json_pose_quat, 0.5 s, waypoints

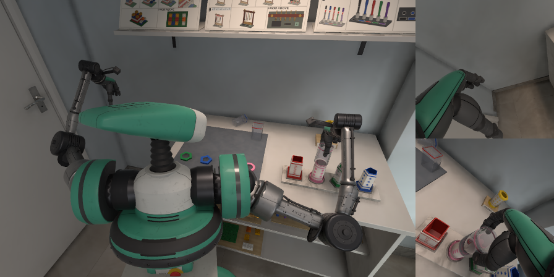R 329 -595 183, 0 -1 -100, 94 -33 1, 46, tips 16 15 124, 23 76 125, 7 76 125, -10 43 56, -22 42 51. L 669 328 287, 0 0 -100, -100 0 0, 96, tips 15 12 123, 21 -106 124, 4 -106 125, -13 -107 122, -28 -104 102. Base. Camera -386 -146 784, 81 2 -59, -1 -100 -5
{"right": {"position": [0.329, -0.595, 0.183], "rotation": [0.006, 0.815, 0.579, -0.003], "gripper": 0.046, "thumb": [0.016, 0.015, 0.124], "index": [0.023, 0.076, 0.125], "middle": [0.007, 0.076, 0.125], "ring": [-0.010, 0.043, 0.056], "little": [-0.022, 0.042, 0.051]}, "left": {"position": [0.669, 0.328, 0.287], "rotation": [0.001, 0.706, -0.708, -0.001], "gripper": 0.096, "thumb": [0.015, 0.012, 0.123], "index": [0.021, -0.106, 0.124], "middle": [0.004, -0.106, 0.125], "ring": [-0.013, -0.107, 0.122], "little": [-0.028, -0.104, 0.102]}, "base": [0.000, 0.000, 0.000]}

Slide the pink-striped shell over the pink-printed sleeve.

{"right": {"position": [0.330, -0.595, 0.167], "rotation": [0.009, 0.815, 0.579, -0.003], "gripper": 0.031, "thumb": [0.017, 0.038, 0.120], "index": [0.023, 0.064, 0.123], "middle": [0.007, 0.065, 0.122], "little": [-0.021, 0.041, 0.051]}, "left": {"position": [0.669, 0.328, 0.286]}, "base": [0.000, 0.000, 0.001]}
